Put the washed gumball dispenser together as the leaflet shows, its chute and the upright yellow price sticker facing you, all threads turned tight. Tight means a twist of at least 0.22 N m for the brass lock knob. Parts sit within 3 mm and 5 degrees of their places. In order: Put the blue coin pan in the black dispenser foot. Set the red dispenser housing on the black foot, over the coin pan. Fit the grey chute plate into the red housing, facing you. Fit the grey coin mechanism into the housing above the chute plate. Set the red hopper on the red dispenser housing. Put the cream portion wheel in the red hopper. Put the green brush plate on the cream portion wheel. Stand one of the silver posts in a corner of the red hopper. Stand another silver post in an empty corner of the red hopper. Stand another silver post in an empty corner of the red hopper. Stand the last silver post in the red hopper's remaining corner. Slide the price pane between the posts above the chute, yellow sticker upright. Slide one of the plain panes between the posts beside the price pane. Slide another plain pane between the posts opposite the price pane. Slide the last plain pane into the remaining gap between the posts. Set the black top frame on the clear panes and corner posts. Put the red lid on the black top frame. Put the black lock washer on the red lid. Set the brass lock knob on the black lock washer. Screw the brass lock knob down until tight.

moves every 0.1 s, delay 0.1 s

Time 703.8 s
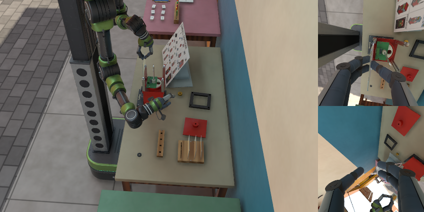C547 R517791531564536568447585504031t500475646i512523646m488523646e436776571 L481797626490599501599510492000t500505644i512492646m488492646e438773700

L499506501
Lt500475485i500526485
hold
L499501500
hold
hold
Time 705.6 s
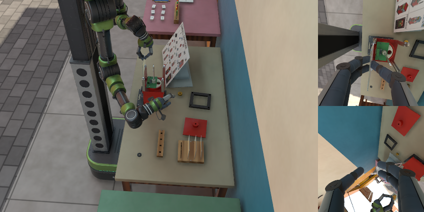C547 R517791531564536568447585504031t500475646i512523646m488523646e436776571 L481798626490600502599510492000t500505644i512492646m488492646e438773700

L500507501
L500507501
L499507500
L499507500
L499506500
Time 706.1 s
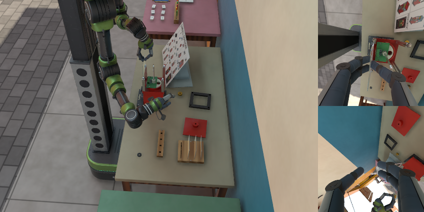C547 R517791531564536568447585504031t500475646i512523646m488523646e436776571 L481801626490600502599510492000t500505644i512492646m488492646e438773701

L499504501
hold
hold
hold
L499503501
L499507501
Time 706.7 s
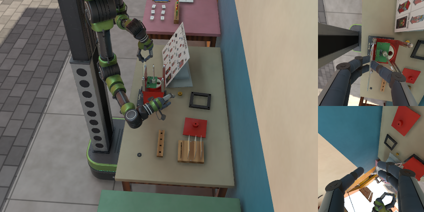C547 R517791531564536568447585504031t500475646i512523646m488523646e436776571 L481802626490600502599510492000t500505644i512492646m488492646e437772702

L499512501
L499517500
L499525500
L499532500
L499538501
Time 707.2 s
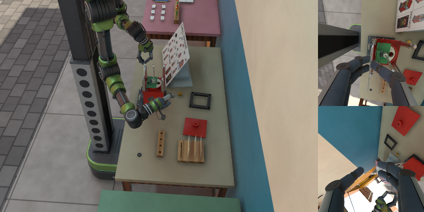C547 R517791531564536568447585504031t500475646i512523646m488523646e436776571 L481807626490600502599510492000t500505644i512492646m488492646e437772703

L499539501
L499534501t500476486i500527484m500527483
L499527501
L499519500
L500513500
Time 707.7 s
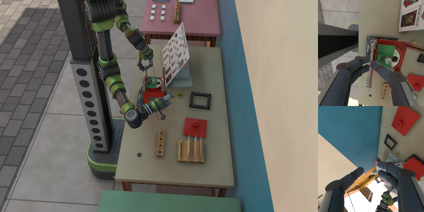C547 R517790531564536568447585504031t500475646i512523646m488523646e436776571 L481821626490600502599510492000t500506645i512492646m488492645e436771706

L500508500
L500506501
L499503501499500500500
hold
hold
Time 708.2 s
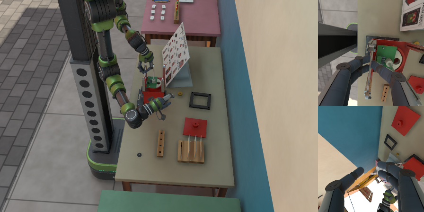C547 R517791531564536568447585504031t500475646i512523646m488523646e436776571 L481825626490600502599510492000t500506645i512492646m488492645e436771706

hold
Rt500504500i500497500m500497500 Lt500481490i500520489m500521488
Rt500505500i500496500m500496500 Lt500493497i500507497m500507497
Rt500505500 Lt500501500i500499500m500499500
Rt500505500i500496500m500496500 Lt500502500i500498500m500498500
Rt500504500i500496500m500496500 Lt500503500i500497500m500497500
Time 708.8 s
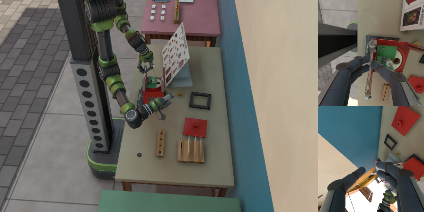C547 R517791531564536568447585504023t500479646i512520646m488520646e436776571 L481825626490600501599510492000t500507645i512491646m488491646e435771706

Rt500501499i500501500m500500501 Lt500504500i500497500m500497500
Rt500507498i500496499m500495499 Lt500508500i500495500m500494500
Rt500501500i500498500m500498500 Lm500497500
Rt500505498i500496499m500496498 Lt500504500
Rt500510496i500492497m500491497 Li500499500
